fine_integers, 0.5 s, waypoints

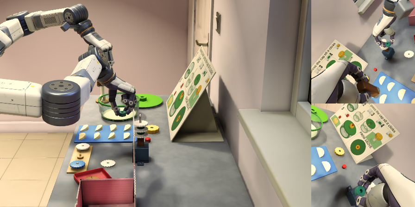R 537 122 174, 0 1 -100, 86 51 0, 19, tips 15 30 124, 24 64 125, 6 65 125, -10 42 57, -21 41 52. L 449 325 266, 0 0 -100, -91 42 0, 18, tips 15 -30 124, 24 -63 125, 6 -64 125, -10 -43 56, -22 -42 51. Base. Camera 622 -1368 736, 2 94 -34, 100 -2 0
53740,12239,17442,-15486,-27316,-103,1913,1533,3023,12403,2397,6419,12515,637,6453,12506,-972,4178,5739,-2143,4122,5204,44901,32458,26614,-16891,26438,-24,1799,1472,-3035,12383,2368,-6311,12525,627,-6356,12499,-1025,-4294,5611,-2202,-4184,5118,0,0,0

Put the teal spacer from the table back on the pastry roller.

59838,9948,20214,-19008,-24965,-86,490,1604,3697,12260,2279,6116,12450,647,6286,12496,-994,4066,5836,-2109,4061,5253,44953,32387,26640,-16964,26394,-32,312,1722,-4824,11792,2179,-5196,12206,585,-5592,12203,-1038,-4322,5599,-2135,-4090,5169,0,32,-2
